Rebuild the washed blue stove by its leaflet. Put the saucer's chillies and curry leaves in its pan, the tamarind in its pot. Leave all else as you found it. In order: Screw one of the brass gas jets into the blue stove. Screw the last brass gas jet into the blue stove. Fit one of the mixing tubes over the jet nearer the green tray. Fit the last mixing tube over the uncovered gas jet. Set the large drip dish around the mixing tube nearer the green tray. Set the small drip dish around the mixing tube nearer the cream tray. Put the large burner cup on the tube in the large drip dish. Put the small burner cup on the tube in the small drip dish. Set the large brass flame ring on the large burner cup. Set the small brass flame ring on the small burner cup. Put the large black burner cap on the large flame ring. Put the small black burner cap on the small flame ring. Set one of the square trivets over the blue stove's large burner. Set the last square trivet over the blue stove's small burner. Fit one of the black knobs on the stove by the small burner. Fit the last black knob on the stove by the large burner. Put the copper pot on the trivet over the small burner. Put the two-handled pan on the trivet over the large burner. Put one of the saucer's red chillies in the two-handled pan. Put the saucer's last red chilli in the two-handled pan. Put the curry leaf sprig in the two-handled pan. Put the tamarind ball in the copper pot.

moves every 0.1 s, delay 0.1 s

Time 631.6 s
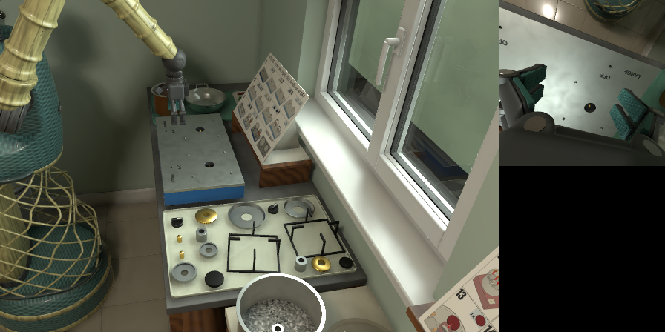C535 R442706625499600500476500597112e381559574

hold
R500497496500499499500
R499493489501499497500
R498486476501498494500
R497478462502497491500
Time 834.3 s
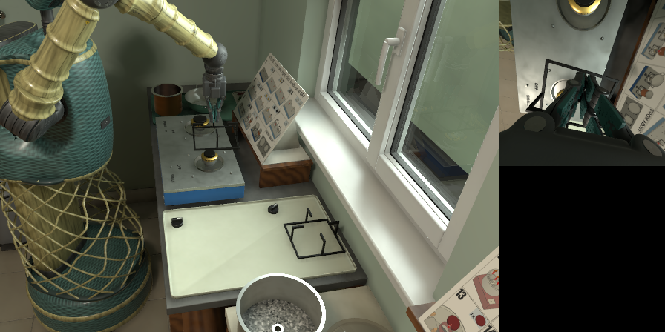C535 R477693613500600500599500514005e412565543

R477499563500497500500e502499544
R477499563e501500545
R476500563501498500500e500502545
R478503560501497500500e500504544
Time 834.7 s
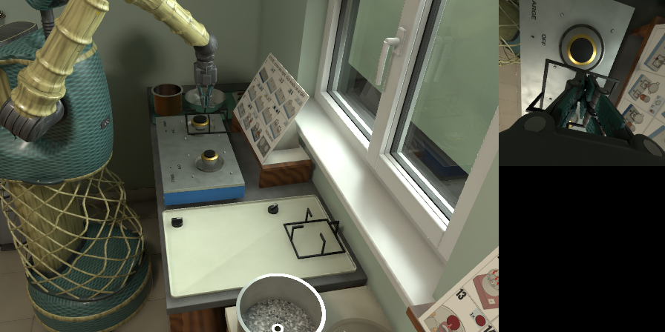C535 R467693640500600499598501518005e413565562

R482511549500497500500e504507540
R487521536e514514528
R492530521e525522511
R497533508e531525499
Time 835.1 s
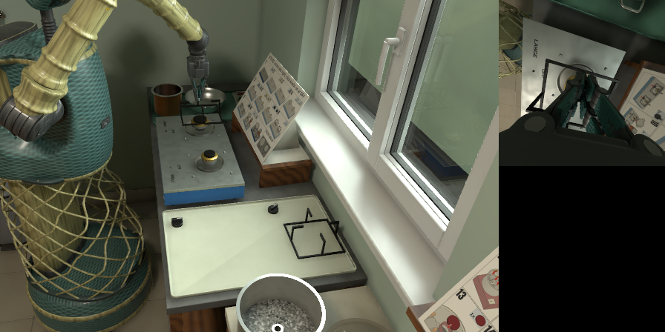C535 R461698657500600500598500521005e415568573

R499529502e525521498
R500521501e517515499
R499512500e509509500
hold
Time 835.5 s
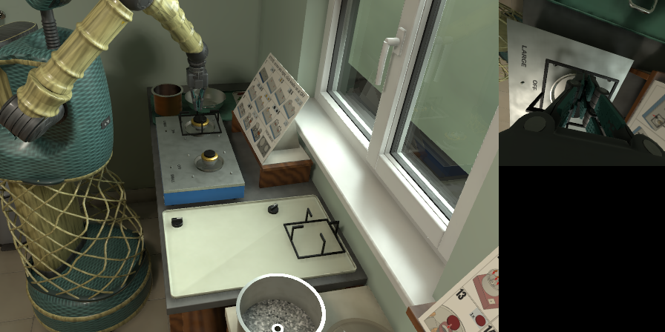C535 R460710660499600500598501521005e426577573

hold
R500498500
hold
R501501501
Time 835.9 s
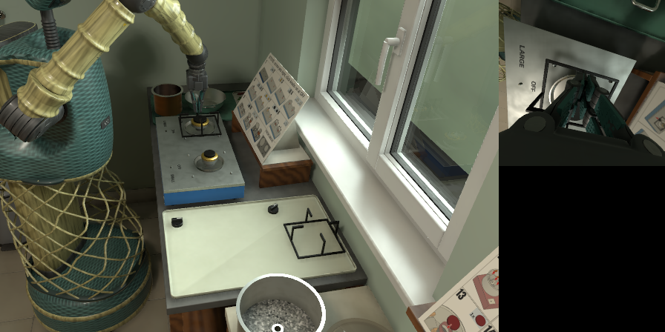C535 R460711660500600500598500521005e427578572

R502502500
R501503500
R500504500
R500505500
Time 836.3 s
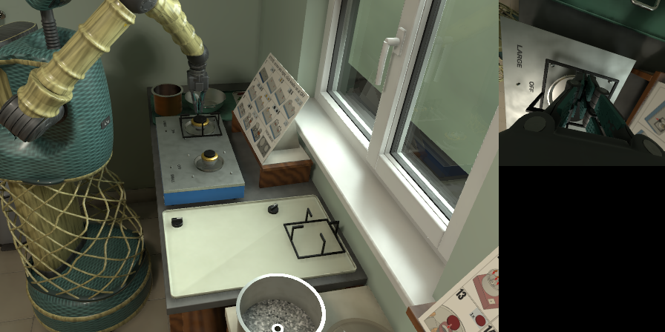C535 R460713660499600500598500521005e427579573

R500504500
R500504500e505504499
R500503500e507506496
R500502500
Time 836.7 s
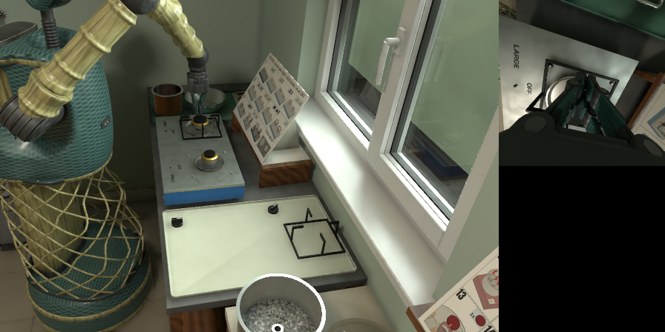C535 R460715660500600500598500521005e429581573

hold
hold
R500499500
hold
hold
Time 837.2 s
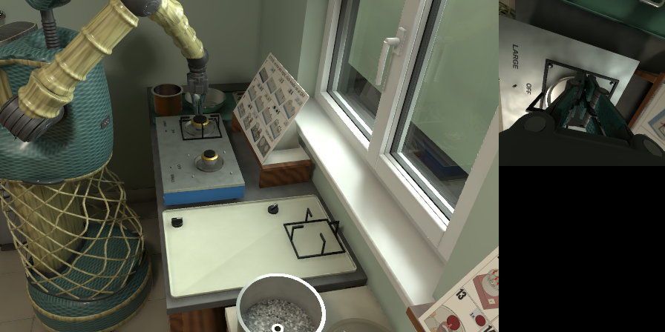C535 R460715660500600500598500521005e429581573

hold
R500500500500500500516
hold
hold
hold
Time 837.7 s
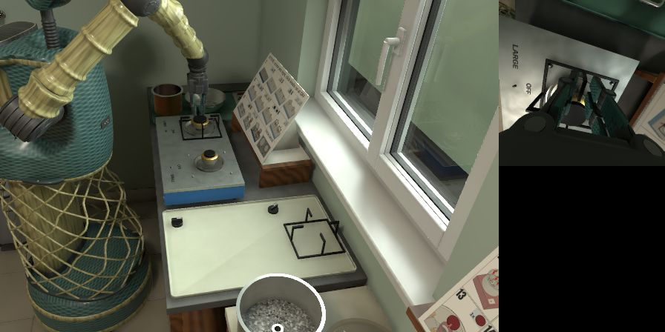C535 R460715660500600500598500521022e429581573

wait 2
R500492500
R500482499
R503468495500499500500e493489481
R507460487500496500526e494489470
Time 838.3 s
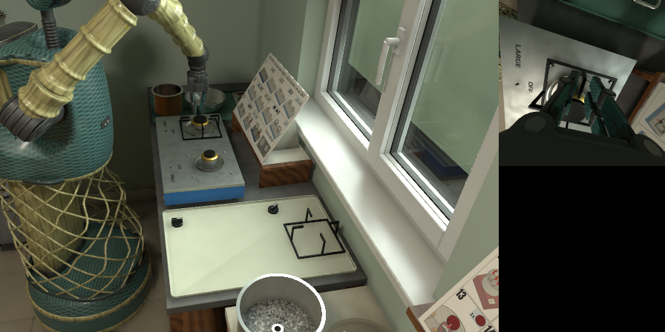C535 R461712660500600500598500521022e428579572

R517469472500492500500e500495459
R525486457500488500500e507505452
R532499447500485500500e512512447
R534504443500484500500e512515446
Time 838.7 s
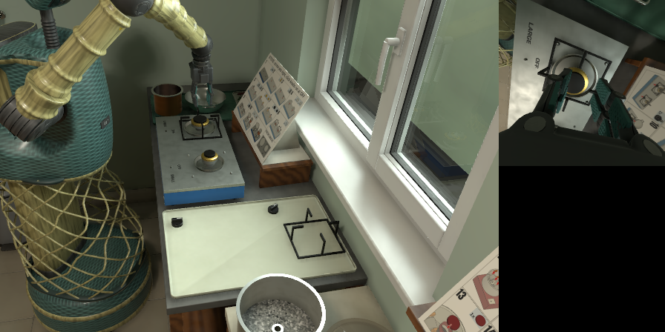C535 R467700649500600500595500531048e428577555

R533506444500483500500e511517448
R533506444499483500500e509519450
R534506444499484500500e506520451
R534506444499484499500e504520453
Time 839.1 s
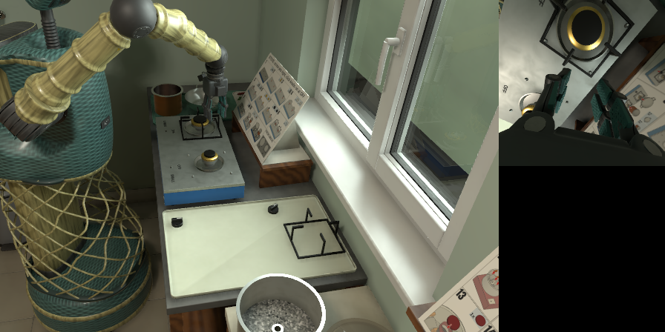C535 R483702622499600500583500556048e433587527

R534506444499483499500e502521454
R533506444499484500500e501522457
R533506444500484500500e500522459
R533505444500484499500e499522461
